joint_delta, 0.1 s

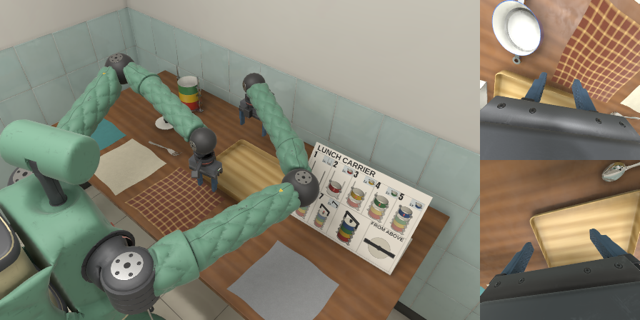R joints 90 18 -81 79 88 -99 61, 878 40 949, 0 0 -100, 0 -100 0, 110. L joints 105 26 -97 127 101 -82 -70, 523 -43 934, 0 0 -100, -19 98 0, 50. Torso joints 531. Base. Camera -102 -771 1931, 55 49 -68, 67 -75 -1

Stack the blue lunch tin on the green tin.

R499500500500499501500500 L491456502498487510498500 T501 B500500500
